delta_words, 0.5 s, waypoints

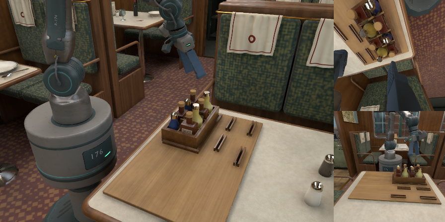R 83 381 982, 29 95 13, -39 -1 92, 90. Base. Camera 619, -1 50 87, 100 1 0

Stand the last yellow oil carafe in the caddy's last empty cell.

R left 4 up 2 tipnear 1 B500500500
